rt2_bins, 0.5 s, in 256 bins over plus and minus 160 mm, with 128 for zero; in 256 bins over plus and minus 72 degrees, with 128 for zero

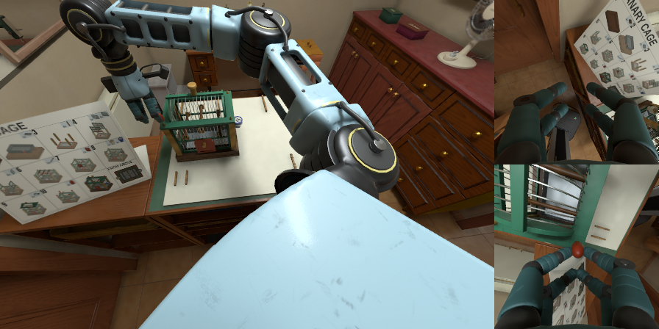R 551 -164 234, 1 2 -100, -89 45 0, 12, tips 19 -12 130, 19 16 131, -19 6 130, -19 -6 130. L 522 259 351, 37 0 -93, 44 -88 18, 27, tips 19 21 131, 19 -22 131, -19 -21 131, -19 21 131. Base. Head -50 57. Camera 99 -53 563, 34 -42 -84, -77 -64 0

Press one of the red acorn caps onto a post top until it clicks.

0 128 127 127 128 128 128 255 128 128 128 128 128 128 128 128 128 128 128 128 128 128 128 128 128 128 193 128 128 128 128 128 128 128 128 128 128 128 128 128 128 128 128 128
